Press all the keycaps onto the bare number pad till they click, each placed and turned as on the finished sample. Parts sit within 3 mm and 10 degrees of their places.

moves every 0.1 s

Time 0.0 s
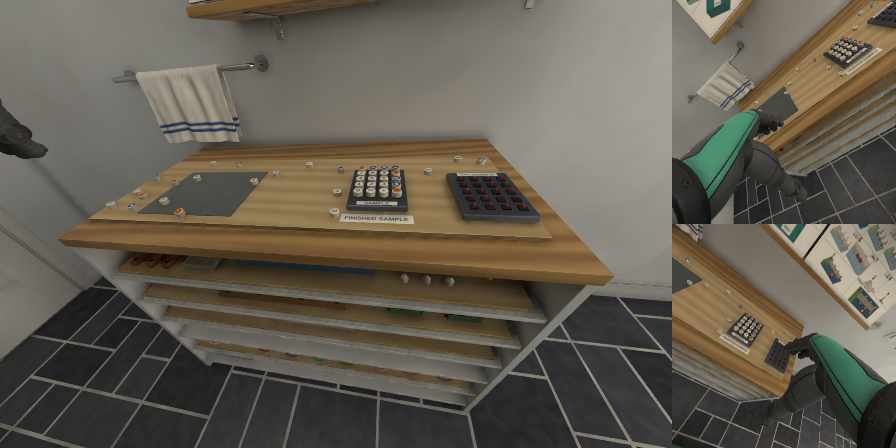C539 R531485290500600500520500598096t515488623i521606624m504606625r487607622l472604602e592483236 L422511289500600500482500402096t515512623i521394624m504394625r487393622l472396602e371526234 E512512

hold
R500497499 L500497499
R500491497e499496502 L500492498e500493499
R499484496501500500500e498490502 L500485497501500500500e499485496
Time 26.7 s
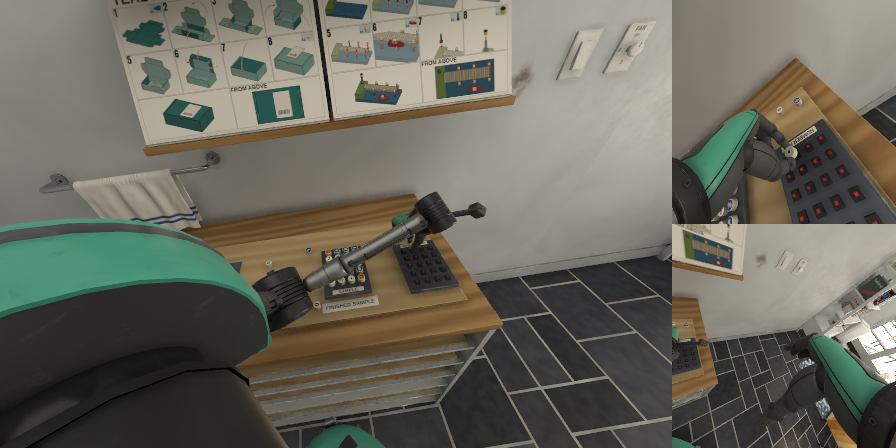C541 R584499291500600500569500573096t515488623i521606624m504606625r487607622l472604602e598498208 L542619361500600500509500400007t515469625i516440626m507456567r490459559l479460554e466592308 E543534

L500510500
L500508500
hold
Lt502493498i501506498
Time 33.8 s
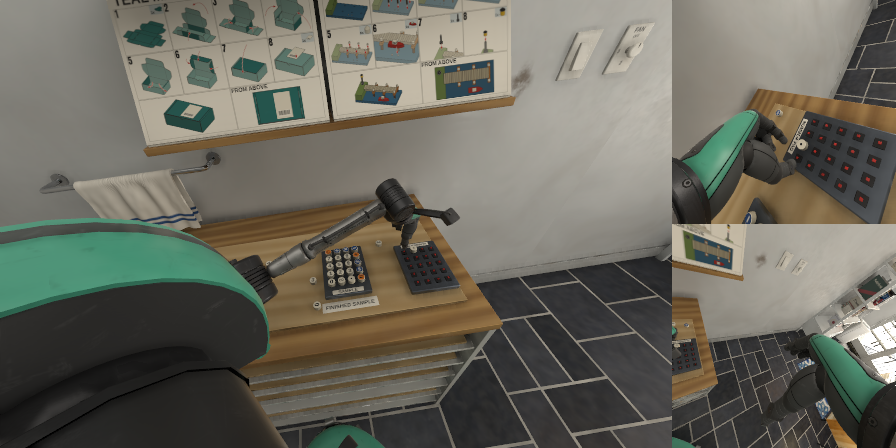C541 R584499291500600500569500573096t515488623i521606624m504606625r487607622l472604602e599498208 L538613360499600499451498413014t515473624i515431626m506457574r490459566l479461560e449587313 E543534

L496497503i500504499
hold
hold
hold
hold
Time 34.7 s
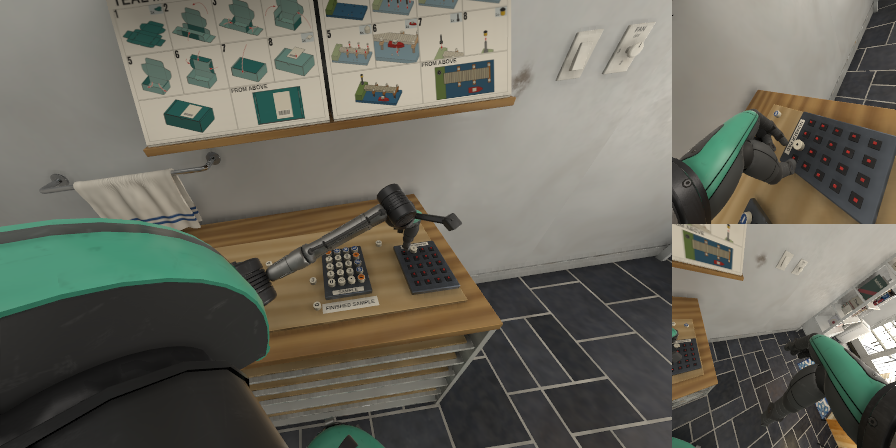C541 R584499291500600500569500573096t515488623i521606624m504606625r487607622l472604602e598498208 L540614358500600500450500413013t515473624i515433625m506457574r490459566l479461560e448588312 E543534

L506508495496500503500
L503508500491500505500
L501509501
L500511500
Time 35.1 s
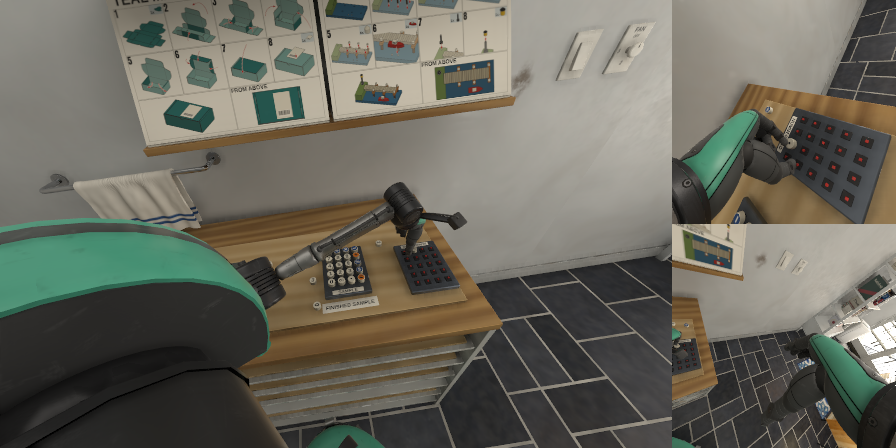C541 R584499291500600500569500573096t515488623i521606624m504606625r487607622l472604602e598498208 L541618357495600492451490414013t515473624i515434625m506457574r490459566l479461560e453588312 E543534

L499516500
L499521499499500501500
L498521498
L498520497
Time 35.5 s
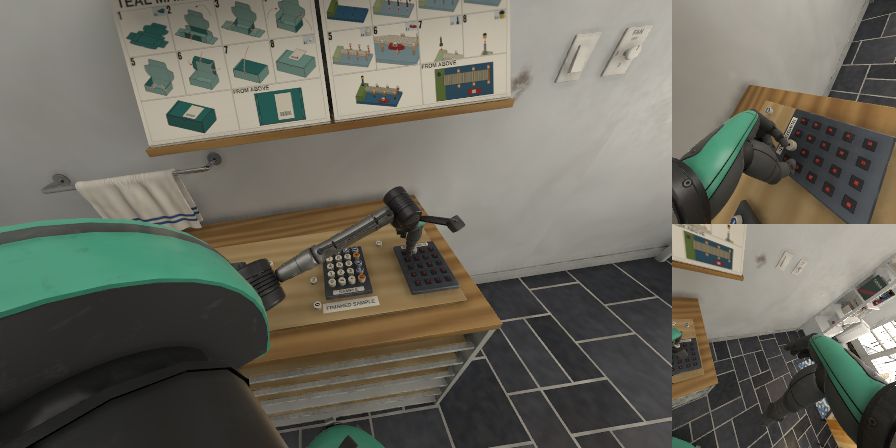C540 R584499291500600500569500573096t515488623i521606624m504606625r487607622l472604602e599498209 L542619359497600494451493413011t515473624i515437624m506457574r490459566l479461560e453589313 E543534

Li499496502
Li499495503
Li499493503
L497513495i499492503e498499501
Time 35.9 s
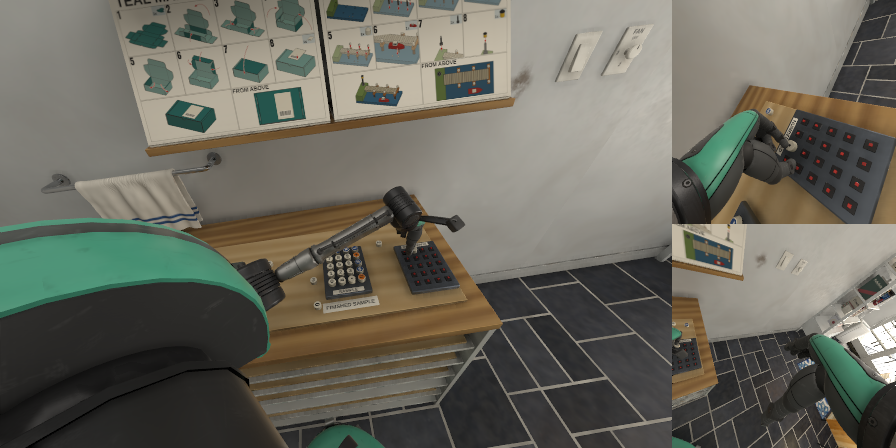C541 R584499291500600500569500573096t515488623i521606624m504606625r487607622l472604602e599498209 L542619359498600494451494413010t515473624i515438624m506457574r490459566l479461560e453589313 E543534

L497503496i499491503
L496498498497501502500
L494497502499503501500i499494501
L482496508501508500500i499495501
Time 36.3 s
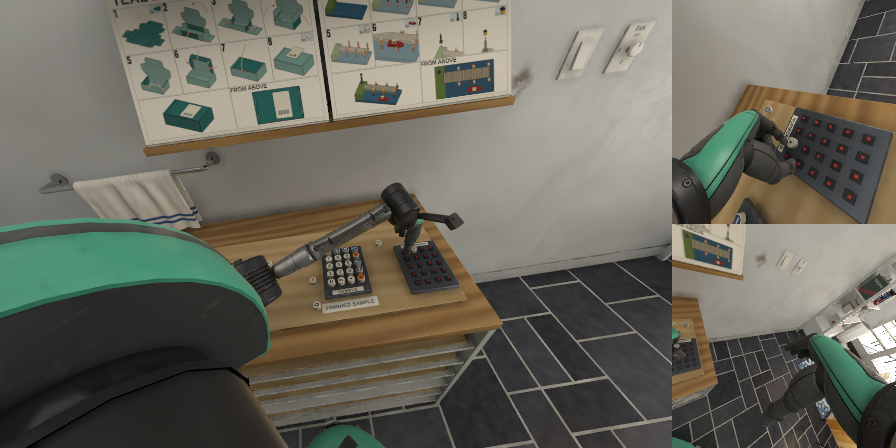C541 R584499291500600500569500573096t515488623i521606624m504606625r487607622l472604602e598498208 L540617358496600492448491415014t515472624i515430627m506457574r490459566l479461560e451588313 E543534

L466493514502516499500
L448491519503524497500i500503499
L434491522504530496500i500505498
L426493522503534496500e427458493
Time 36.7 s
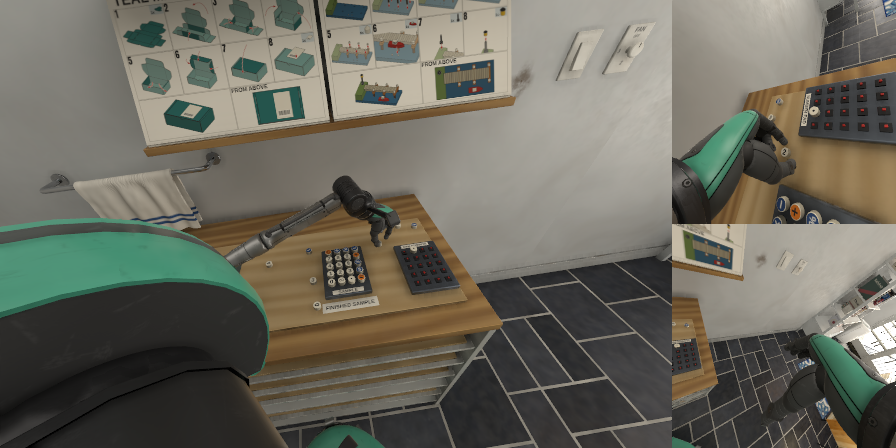C541 R584499291500600500569500573096t515488623i521606624m504606625r487607622l472604602e599498208 L522615365497600497426496433013t515473624i515432626m506457574r490459566l479461560e430580313 E543534

L425496520501536498500i500502499e440457490
L425498516500537499500e457467488
L426498512500537499500e471480487
L425499507500537500500e482492487
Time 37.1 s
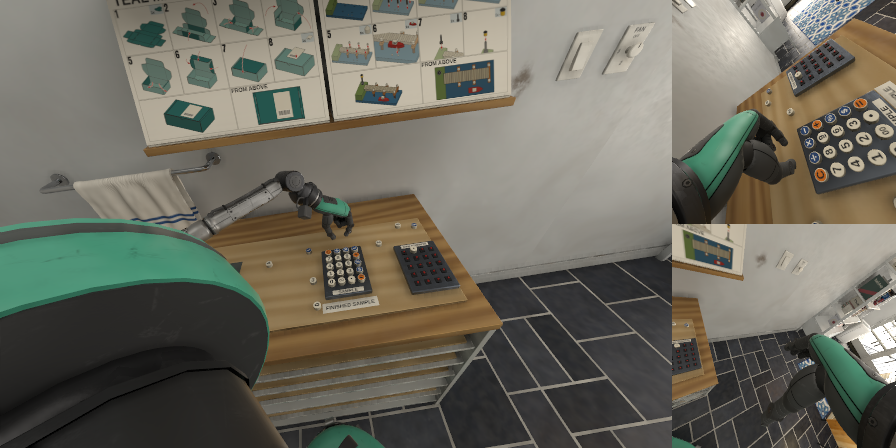C541 R584499291500600500569500573096t515488623i521606624m504606625r487607622l472604602e599498208 L492614372500600500403500476013t515473624i515434625m506457574r490459566l479461560e411566309 E543534

L424500502500537500500
L424501496499537501500
L424501490498537501500
L424501485498537502500
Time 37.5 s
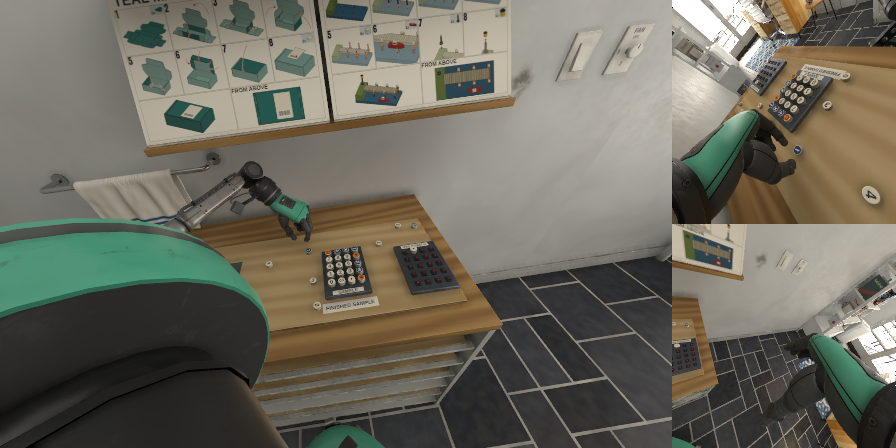C541 R584499291500600500569500573096t515488623i521606624m504606625r487607622l472604602e599498208 L463614371501600501403501526012t515473624i515434625m506457574r490459566l479461560e407565306 E543534

L424502480499537502500
L425504475499537502500e488487494
L425506470498537502500e483477491
L431508469498534502500e482474490
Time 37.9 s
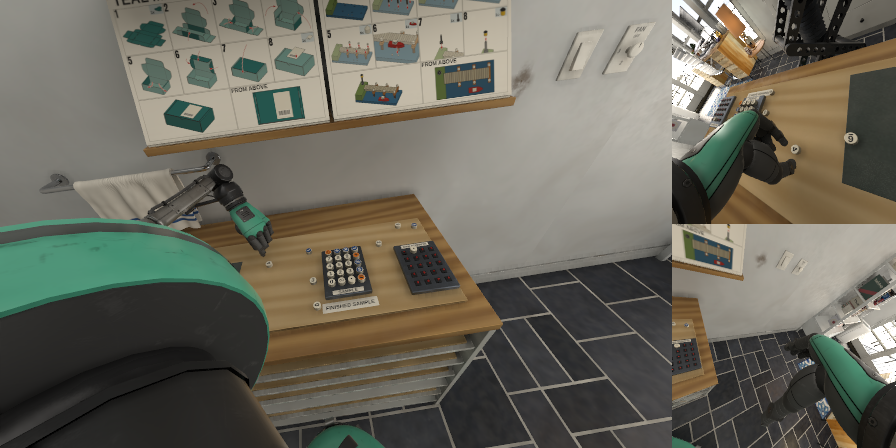C541 R584499291500600500569500573096t515488623i521606624m504606625r487607622l472604602e599498208 L430615361501600501432500574012t515473624i515434625m506457574r490459566l479461560e401559302 E543534

L441509470498529501500e484479487
L457508476498522501500
L473505484498513502500
L487502492499506502500
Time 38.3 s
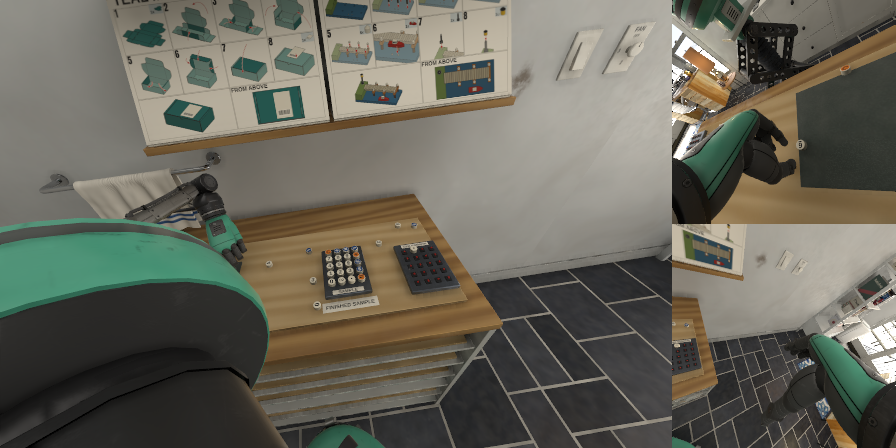C541 R584499291500600500569500573096t515488623i521606624m504606625r487607622l472604602e599498208 L414617353501600500454500589012t515473624i515434625m506457574r490459566l479461560e397554298 E543534

L495501496
hold
hold
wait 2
L501509493
